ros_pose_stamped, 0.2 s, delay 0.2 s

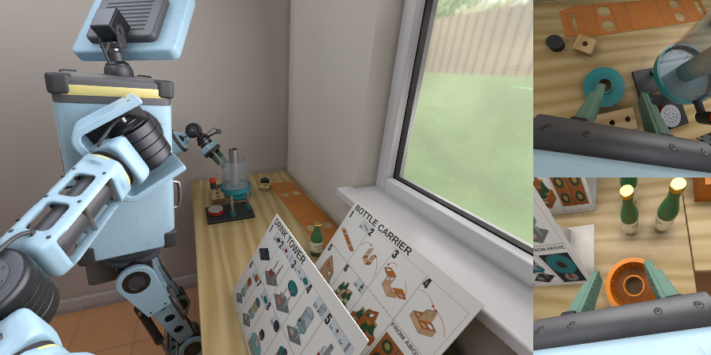R 59 -768 134, 63 -6 -77, -9 -100 0, 65. L 395 292 184, 49 -42 -77, -64 -77 1, 51. Base. Camera -50 -870 641, 46 79 -40, 86 -51 -1
right_pose: {position: {x: 0.0587, y: -0.7679, z: 0.1336}, orientation: {x: 0.941, y: -0.040, z: 0.336, w: 0.015}}
right_gripper: {position: 0.0648}
left_pose: {position: {x: 0.3950, y: 0.2923, z: 0.1844}, orientation: {x: 0.884, y: -0.319, z: 0.320, w: 0.121}}
left_gripper: {position: 0.0515}
base: {forward: 0.0000, left: 0.0000, turn_left: 0.000}

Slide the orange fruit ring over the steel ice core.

right_pose: {position: {x: 0.0567, y: -0.7686, z: 0.1183}, orientation: {x: 0.941, y: -0.040, z: 0.336, w: 0.015}}
